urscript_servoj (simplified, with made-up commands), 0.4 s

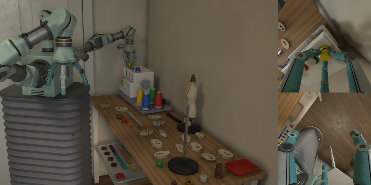R joints 170 74 -129 114 -125 160 -74, 278 -418 398, 0 0 -100, -71 -71 0, 142, tips 0 -82 147, 71 41 147, -71 41 147. L joints 139 79 -127 51 -139 132 31, 334 734 264, 0 0 -100, -34 94 0, 23, tips 0 19 146, 17 -9 146, -17 -10 146. Torso joints 308. Base. Camera 677 -1412 696, -12 95 -29, 99 13 3
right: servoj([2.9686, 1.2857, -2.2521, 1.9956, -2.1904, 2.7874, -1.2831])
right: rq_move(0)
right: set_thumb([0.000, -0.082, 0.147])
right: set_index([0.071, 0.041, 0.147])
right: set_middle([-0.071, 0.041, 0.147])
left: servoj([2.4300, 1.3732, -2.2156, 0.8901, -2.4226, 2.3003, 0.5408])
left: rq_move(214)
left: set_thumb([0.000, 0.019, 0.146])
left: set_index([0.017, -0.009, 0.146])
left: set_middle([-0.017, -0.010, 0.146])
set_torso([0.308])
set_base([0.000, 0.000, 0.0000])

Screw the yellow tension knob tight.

right: servoj([2.9698, 1.2862, -2.2527, 1.9960, -2.1909, 2.7880, -1.2836])
left: servoj([2.4020, 1.3664, -2.1750, 0.8759, -2.4490, 2.3254, 0.8264])
left: rq_move(201)
left: set_thumb([0.000, 0.024, 0.146])
left: set_index([0.020, -0.012, 0.146])
left: set_middle([-0.021, -0.012, 0.146])
set_base([0.000, 0.000, 0.0001])
